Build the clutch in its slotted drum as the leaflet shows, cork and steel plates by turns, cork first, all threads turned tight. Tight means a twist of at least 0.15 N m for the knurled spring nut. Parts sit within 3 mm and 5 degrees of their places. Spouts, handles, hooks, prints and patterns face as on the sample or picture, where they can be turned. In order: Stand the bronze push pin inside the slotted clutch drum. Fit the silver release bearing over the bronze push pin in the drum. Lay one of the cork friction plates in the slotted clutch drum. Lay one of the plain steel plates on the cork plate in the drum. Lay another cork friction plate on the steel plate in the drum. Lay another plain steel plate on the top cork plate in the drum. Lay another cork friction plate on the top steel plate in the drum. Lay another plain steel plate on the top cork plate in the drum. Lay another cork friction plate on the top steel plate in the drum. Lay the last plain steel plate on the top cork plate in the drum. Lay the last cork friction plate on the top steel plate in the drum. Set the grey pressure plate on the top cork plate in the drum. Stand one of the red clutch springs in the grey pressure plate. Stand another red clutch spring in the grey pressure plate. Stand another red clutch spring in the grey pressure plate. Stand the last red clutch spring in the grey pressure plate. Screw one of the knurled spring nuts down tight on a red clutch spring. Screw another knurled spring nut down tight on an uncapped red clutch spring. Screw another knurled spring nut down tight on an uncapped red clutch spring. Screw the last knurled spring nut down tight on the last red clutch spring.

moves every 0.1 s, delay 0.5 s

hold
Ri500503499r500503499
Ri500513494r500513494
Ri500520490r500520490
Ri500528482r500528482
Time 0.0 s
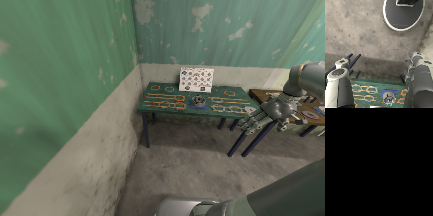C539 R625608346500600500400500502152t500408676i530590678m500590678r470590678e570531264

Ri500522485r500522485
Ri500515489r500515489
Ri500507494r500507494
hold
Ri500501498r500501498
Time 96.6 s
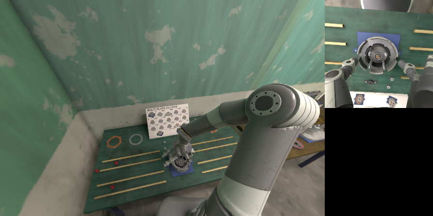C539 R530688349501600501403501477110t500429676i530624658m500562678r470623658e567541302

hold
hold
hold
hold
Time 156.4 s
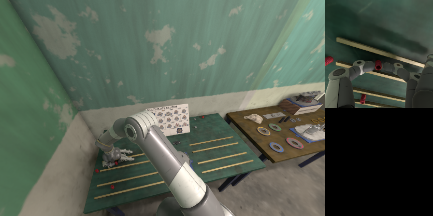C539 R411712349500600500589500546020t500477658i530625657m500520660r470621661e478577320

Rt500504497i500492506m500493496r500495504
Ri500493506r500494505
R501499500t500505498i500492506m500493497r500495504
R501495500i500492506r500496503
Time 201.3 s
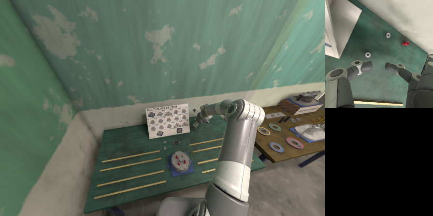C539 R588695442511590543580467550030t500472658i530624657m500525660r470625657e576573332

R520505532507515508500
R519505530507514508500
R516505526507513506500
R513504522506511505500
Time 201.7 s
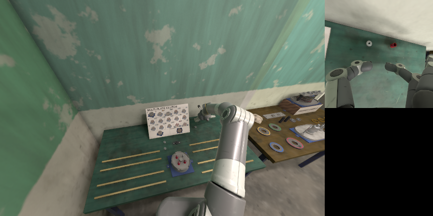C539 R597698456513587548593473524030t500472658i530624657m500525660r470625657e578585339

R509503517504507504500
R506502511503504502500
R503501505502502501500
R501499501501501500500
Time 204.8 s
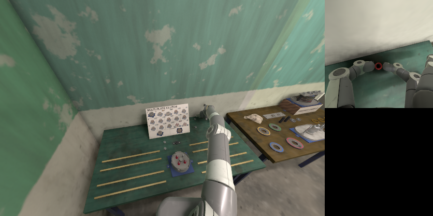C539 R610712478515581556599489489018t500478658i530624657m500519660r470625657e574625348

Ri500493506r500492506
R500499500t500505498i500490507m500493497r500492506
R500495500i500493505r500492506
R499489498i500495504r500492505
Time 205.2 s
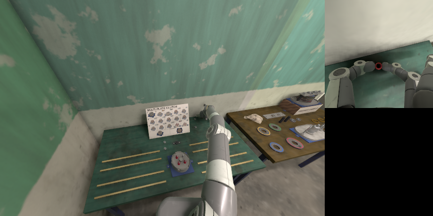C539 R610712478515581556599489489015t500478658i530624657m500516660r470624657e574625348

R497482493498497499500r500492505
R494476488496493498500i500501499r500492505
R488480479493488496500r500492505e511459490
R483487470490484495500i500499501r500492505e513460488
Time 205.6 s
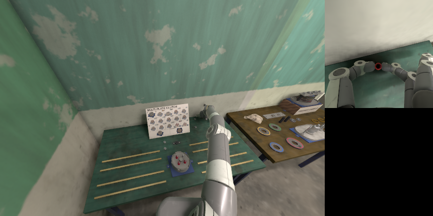C539 R610711478515581556599489489012t500479657i530612668m500515659r470615664e574624348

R482491467489482495500i500496502r500491504
R482492466489482495500
R481493466489481496500
R482493467489480496500i500497502r500498501
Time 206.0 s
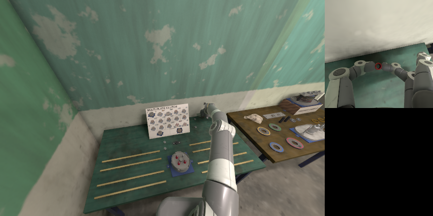C539 R608705475514582555599487494012t500479657i530608670m500515659r470607670e576614347

R482493467490480497500t500504499i500496502
R482493467490480498500
R481493467491480499500
R482493467491480499500i500498501
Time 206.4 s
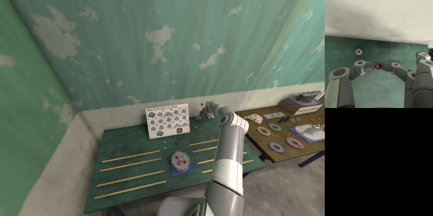C539 R600700461508589545596480522012t500479657i530604672m500515659r470596675e581597342

R482493467491480499500
R481493467491480500500e509489487
R481493467492479501500e510490487
R482493467492479502500e508490488
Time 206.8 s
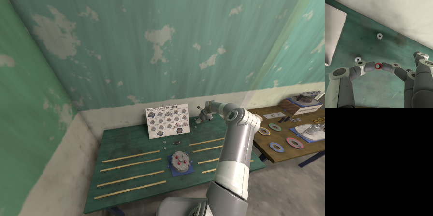C539 R593697446502594534583480552012t500479657i530600674m500515659r470594676e584586336

R482493467493479502500
R482494467493479503500
R482493467493479504500
R482493467494479504500
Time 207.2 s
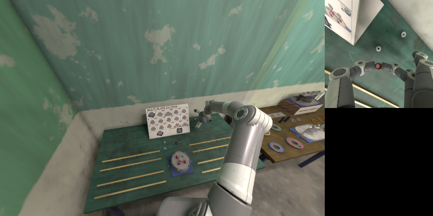C539 R584694431495597522563486576012t500480658i530598675m500515659r470594676e587579330

R481493467494479505500
R481493467494480505500
R482494467495480506500e508497489
R481494468496479507500e509499489
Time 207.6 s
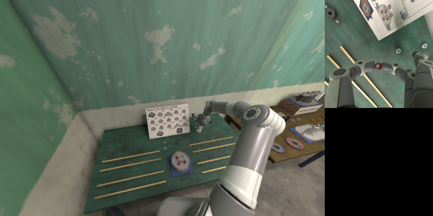C539 R576691417488599510536495593012t500480658i530598675m500515659r470594676e590574324

R482493468496479507500e508499490
R482493468496480508500e508498491
R482493468496480508500e508499491
R481494468497480509500
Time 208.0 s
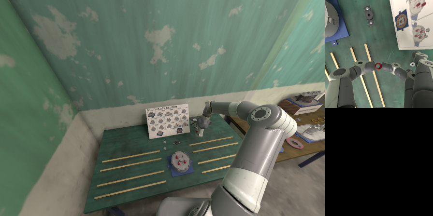C539 R568688401481598497505504600012t500480658i530598675m500515659r470594676e592570319

R479496468497480510500
R479497469497481510500
R477500471498481510500
R475502472498482511500
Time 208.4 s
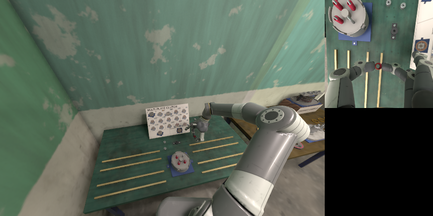C539 R560685387475596485473508596012t500480658i530598675m500515659r470594676e595568314

R475504474498483511500
R475506477499484511500
R478507482499487509500e509516505
R481506487500490508500e507515505
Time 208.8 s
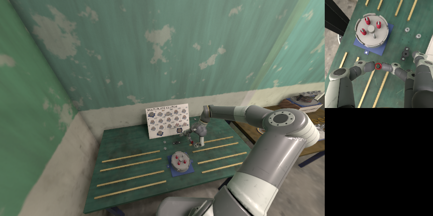C539 R552683372468591473445505583012t500480658i530598675m500515659r470594676e599568311

R487505491500494506500e504510504
R492503495500497503500e502506503
R496501498
hold
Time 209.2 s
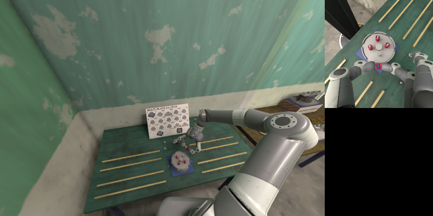C539 R540684360463585462425496566012t500480658i530598675m500515659r470594676e601572311

hold
hold
hold
hold
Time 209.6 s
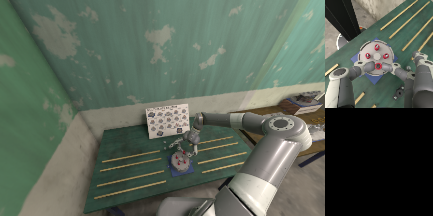C539 R534687356460582458419489557012t500480658i530598675m500515659r470594676e604577313

hold
R500506499499499500500
R500511499
R500513500
R500513500
R500513500500500499500
R500513500
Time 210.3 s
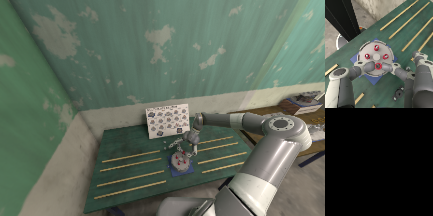C539 R534687356460582458419489557012t500480658i530598675m500515659r470594676e604577313

R500511500
R500509500
hold
hold
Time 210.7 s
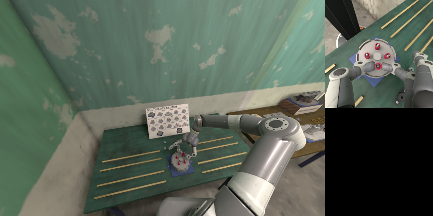C539 R534692355460581457418490556012t500480658i530598675m500515659r470594676e604580316

hold
Rt500503499i500499500m500495498
Rt500501499m500498499
Rt500499500i500501500m500501500
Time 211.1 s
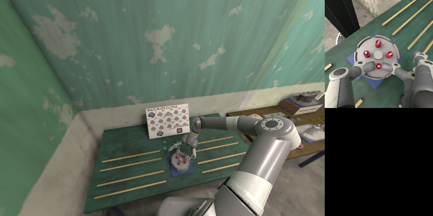C539 R534697356461581457418491556012t500480658i530598675m500515659r470594676e603583318

Rt500498500i500501500m500502500
Rt500496500m500503500
Rt500495500m500504500
Rt500494500i500512492m500508500r500514493
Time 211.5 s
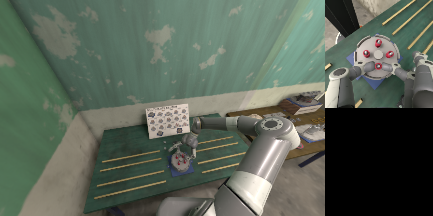C539 R534697356461581457418491556012t500479658i530597675m500515660r470594676e604583318

Rt500496500i500515491r500520489
Rt500498500i500516490r500522486
Ri500516489r500516489
R500499500i500511491r500512491
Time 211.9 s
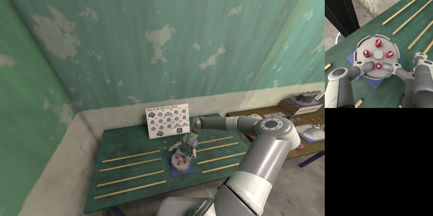C539 R534697356461581457418491556018t500477658i530598675m500518660r470594676e604583318

R500490500i500508493
R498480501500499499500r500504497
R492472505504497498500i500503498
R485471511508495497500e488477495
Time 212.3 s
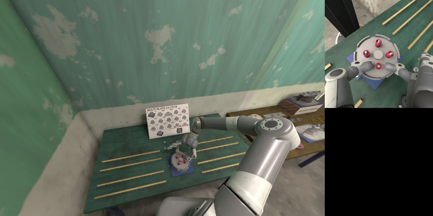C539 R534697356461581457418491556029t500473658i530614666m500525660r470614665e604583318

R478484516511494495500r500501499e483482503
R473500520513492493500e477488513
R471510522514491493500r500502498
R471514522514491493500
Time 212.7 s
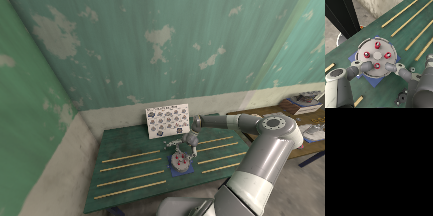C539 R533691356462582457417491556029t500472658i530623658m500525660r470624658e602580317

R472517521514491492500
R472519521514491491500
R473519521514491492500
R475517519512491492500r500503497
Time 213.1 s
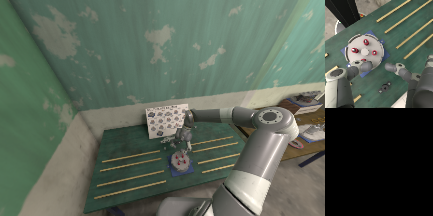C539 R523687364473591469411489544029t500472658i530625657m500525660r470623658e595572318

R480515516510493493500
R484512513508495494500
R490508508506496496500
R494505504504497498500
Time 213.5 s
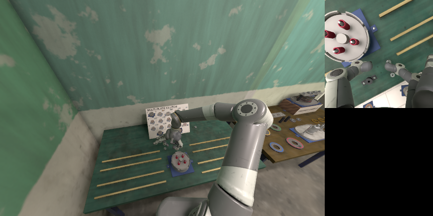C539 R511695373488598485405493529029t500472658i530625657m500525660r470623659e580569328

R497502502
hold
hold
hold
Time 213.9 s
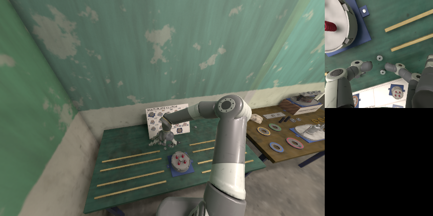C539 R503701380499600498402499519029t500472658i530625657m500525660r470622659e566569335

hold
hold
hold
R501507499500504500500t500499500m500501500e501506504
R501515499500507500500
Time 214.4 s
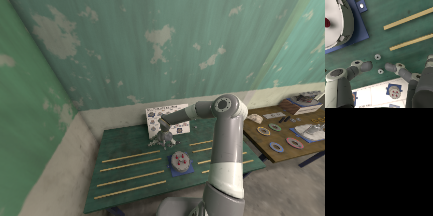C539 R502702381500600500402500518029t500472658i530625657m500525660r470622659e563569336

R501520500500508500500
R501521500500508500500
R500518499500505500500
R500513500
R500509500
R500506500
